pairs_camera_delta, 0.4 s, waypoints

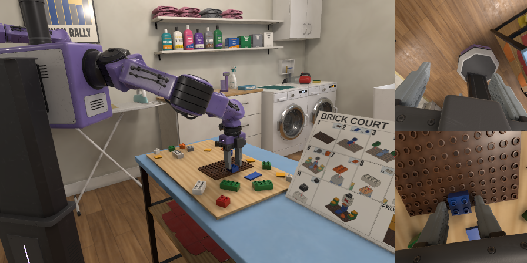R 140 126 988, 6 96 27, 85 -20 49, 42. L -662 -259 1302, 6 96 27, 97 1 -25, 94. Camera 444, -6 -96 -27

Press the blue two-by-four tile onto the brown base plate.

R: position x=+53 y=-19 z=-48 rotation rx=-0.4 ry=-4.5 rz=-1.3 | L: position x=+0 y=+0 z=+0
